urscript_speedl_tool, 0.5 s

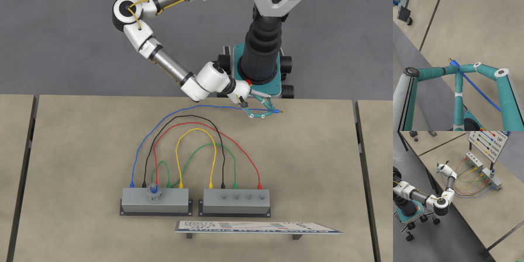R 302 1633 867, 77 63 -9, -63 77 7, 3, tips 0 -8 198, 7 5 199, -6 4 199. Base. Camera 1703, 2 90 43, 100 -2 0

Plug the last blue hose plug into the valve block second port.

speedl(in_tool([0.054, -0.001, -0.021, 0.00, 0.15, 0.12]), a=5)
rq_move(241)
set_thumb([0.000, 0.000, 0.000])
set_index([0.000, 0.000, 0.000])
set_middle([0.000, 0.000, 0.000])
set_base([0.000, 0.000, 0.000])
